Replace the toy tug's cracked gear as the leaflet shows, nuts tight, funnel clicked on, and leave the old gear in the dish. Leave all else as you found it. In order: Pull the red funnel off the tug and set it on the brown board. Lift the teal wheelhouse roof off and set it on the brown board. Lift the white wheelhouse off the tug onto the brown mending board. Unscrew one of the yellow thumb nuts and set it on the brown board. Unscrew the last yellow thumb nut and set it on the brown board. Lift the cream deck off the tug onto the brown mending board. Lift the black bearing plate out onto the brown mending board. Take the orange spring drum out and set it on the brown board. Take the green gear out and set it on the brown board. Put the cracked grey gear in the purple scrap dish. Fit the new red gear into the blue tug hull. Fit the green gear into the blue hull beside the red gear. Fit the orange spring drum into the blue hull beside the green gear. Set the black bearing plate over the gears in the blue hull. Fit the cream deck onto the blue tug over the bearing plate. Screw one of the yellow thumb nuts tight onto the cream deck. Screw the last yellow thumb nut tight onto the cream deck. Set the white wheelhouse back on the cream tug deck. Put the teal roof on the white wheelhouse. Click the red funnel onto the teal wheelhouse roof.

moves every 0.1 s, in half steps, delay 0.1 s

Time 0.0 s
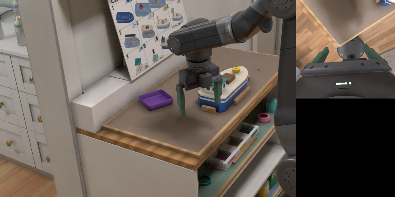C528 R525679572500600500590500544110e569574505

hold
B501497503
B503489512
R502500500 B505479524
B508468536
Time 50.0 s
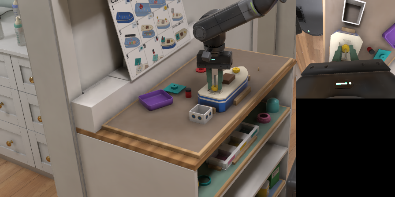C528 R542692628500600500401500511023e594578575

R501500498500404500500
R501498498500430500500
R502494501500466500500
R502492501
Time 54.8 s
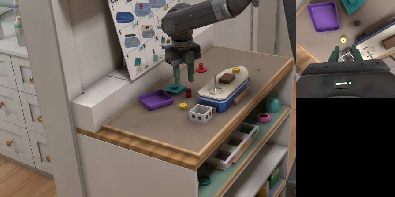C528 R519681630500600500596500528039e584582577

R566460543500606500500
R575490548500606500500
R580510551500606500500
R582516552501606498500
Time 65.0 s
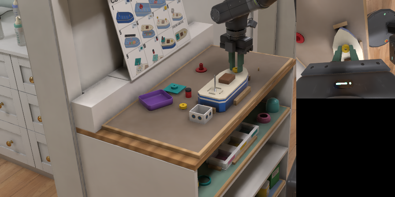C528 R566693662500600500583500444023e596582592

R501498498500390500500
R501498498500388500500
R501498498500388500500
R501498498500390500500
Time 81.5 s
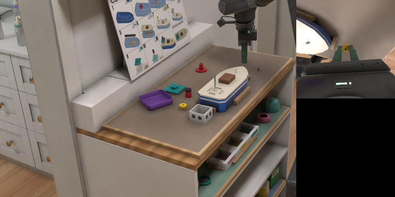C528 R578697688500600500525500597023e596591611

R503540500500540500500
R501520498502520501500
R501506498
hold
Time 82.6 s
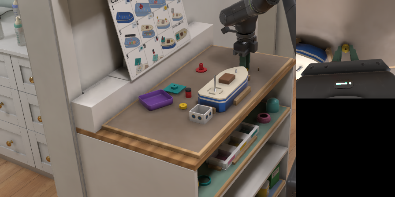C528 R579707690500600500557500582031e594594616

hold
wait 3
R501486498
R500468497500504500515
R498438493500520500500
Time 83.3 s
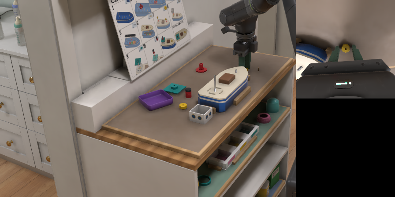C528 R579706690500600500557500582039e595593615

R496416486500538500500
R486408470500558500500
R475414452500570500500
R462434431500578500500
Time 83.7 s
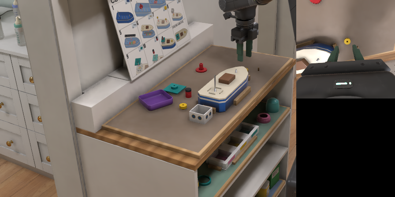C528 R576689685500600500581500559054e597586604

R455458414500584500500
R449484406500588500500
R449500406500588500500
R447508405499584502500
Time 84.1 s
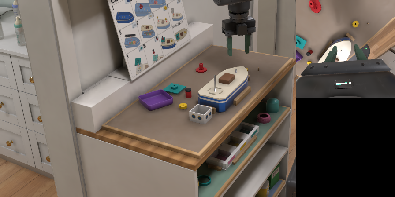C528 R567681668500600501600500501054e598580590

R449512406499576502500
R455514414499562502500
R463516429499548502500
R475516455500530500500
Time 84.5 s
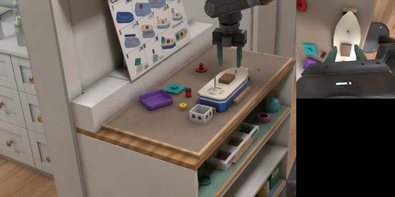C528 R556684649500600500588500452054e598578580

R490516478500514500500
R497510492
hold
hold
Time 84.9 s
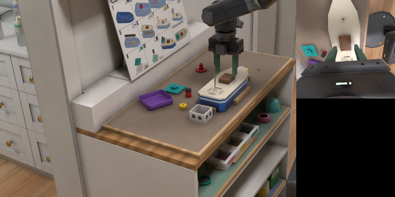C528 R554687645500600500582500443054e597578580

hold
R502514501
R500528500
R500532500
R501526498
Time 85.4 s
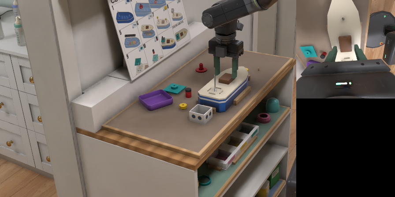C528 R554690645500600500583500444054e596579581

R501514498
hold
hold
R501498498500500500460
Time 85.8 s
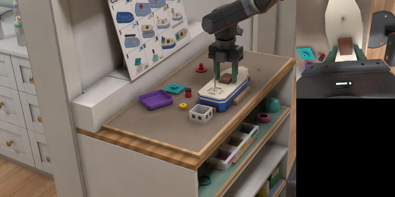C528 R554694645500600500583500444054e595579583

R501500498500500500460
R501500498500500500460
hold
R501498498500500500460
R501498498500500500490
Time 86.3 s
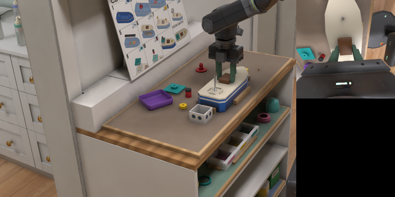C528 R554694645500600500583500444039e594579583

R501498498500500500490
R501498498500500500490
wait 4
R498492499
R498484499
R501472498
R501460498
R501446498
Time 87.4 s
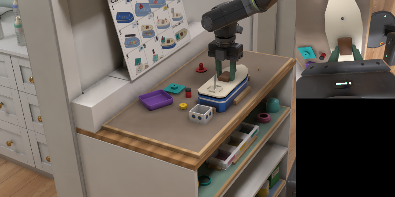C528 R554690645500600500583500444039e597578581

R501440498
R501440498
R498446496
R485456484500492500500
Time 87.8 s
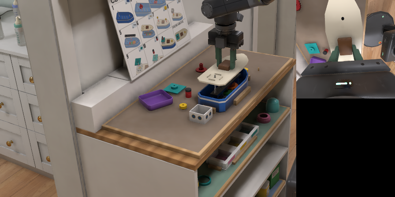C528 R554678645500600500583500444039e601577576

R468468470500482500500
R448482450500468500500
R433494434500458500500
R425502428499450502500
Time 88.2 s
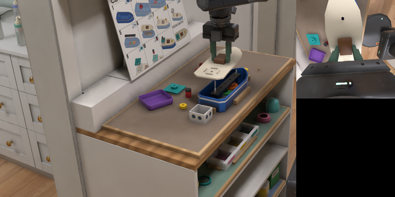C528 R546672637500600500591500459039e600576572

R424506426499446502500
R424508426499442502500
R423512426500438500500
R424516429500438500500
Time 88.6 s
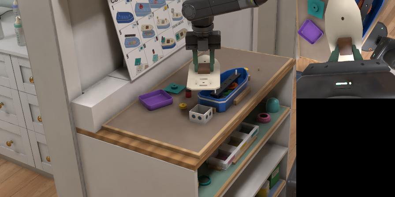C528 R529674621500600500600500498039e595577570

R425520431499438502500
R427530432499438502500
R430538434499438502500
R436552440500440500500
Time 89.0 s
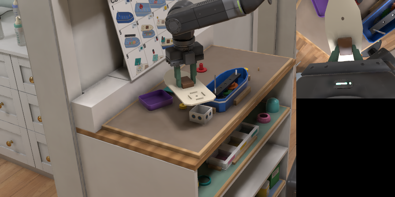C528 R513680607501600500590499543039e585580567

R443566446500444500500
R457580458499450502500
R472586471499458502500
R486576485499470502500
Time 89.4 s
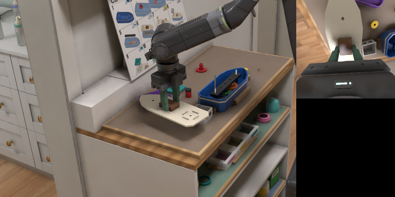C528 R503693597501600500569499572039e574584566

R497560495500482500500
R501536498500492500500
R503518500
hold
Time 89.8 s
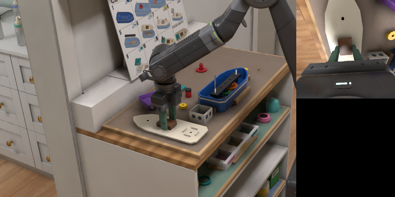C528 R501706595501600500557500582039e566588567

hold
hold
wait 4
R504498501
hold
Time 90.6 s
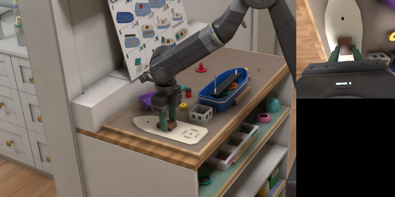C528 R501707595500600500557500582039e566588567

hold
hold
R500500500500500500515
hold
hold
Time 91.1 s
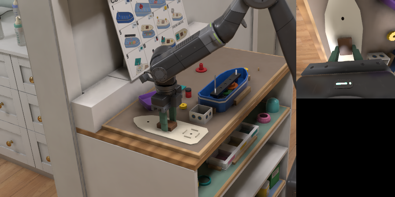C528 R501707595500600500557500582039e566588567

R503500500
hold
hold
hold
R503484500
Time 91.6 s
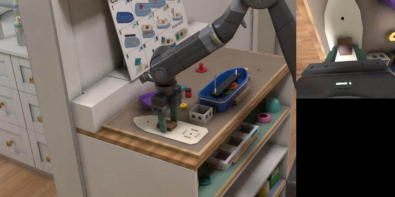C528 R501707595501600500557500582054e566588567

R503464500500502500488
R509436505500512500500
R517418514500524500500
R532412530500536500500
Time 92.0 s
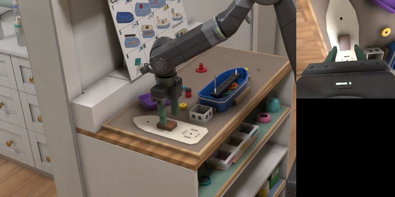C528 R503695596500600500564500577042e573584566

R550420546500546500500
R565436559500552500500
R573450565500556500500
R578462569500560500500
